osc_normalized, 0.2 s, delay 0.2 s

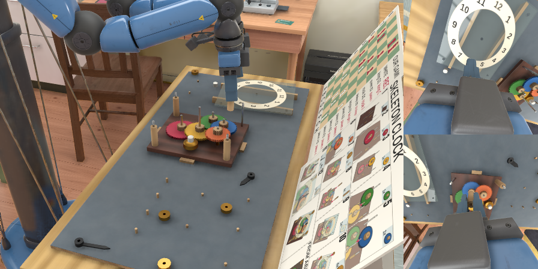R 589 -25 153, 8 1 -100, 26 -97 1, 15. L 546 216 90, 18 0 -98, 33 -94 6, 0. Base. Camera 822 -965 685, -26 79 -56, 95 31 0

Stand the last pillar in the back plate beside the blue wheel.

[0.024, 0.078, -0.046, 0.015, -0.002, 0.047, 1.00, 0.000, 0.000, 0.000, 0.000, 0.000, 0.000, 1.00, 0.000, 0.000, 0.000]
